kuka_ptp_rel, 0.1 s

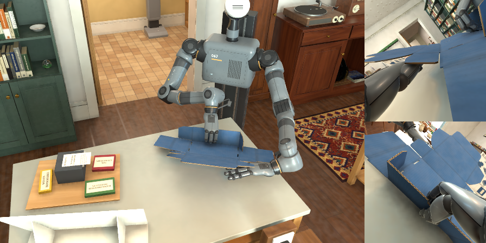R joints 41 21 -53 113 19 -93 53, 516 52 819, -2 -3 -100, 95 31 -3, 0, tips 17 39 123, 24 53 123, 6 52 124, -13 49 119. L joints 46 32 -1 51 91 -76 -73, 716 249 800, 22 -44 -87, -38 78 -49, 32, tips 70 -98 73, 33 -142 96, 6 -150 105, -22 -141 101. Torso joints 529. Base. Camera 1755 355 1829, -76 -28 -58, -36 93 1

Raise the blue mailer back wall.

R: PTP_REL {A1 0.02, A2 -0.02, A3 -0.01, A4 -0.05, A5 0.00, A6 0.01, A7 0.00}
L: PTP_REL {A1 -0.94, A2 0.19, A3 -0.05, A4 1.91, A5 -0.29, A6 0.15, A7 1.01}
L: GRIP(30.1)
L: SET_thumb({thumb_x -1.4, thumb_y -0.8, thumb_z -0.3})
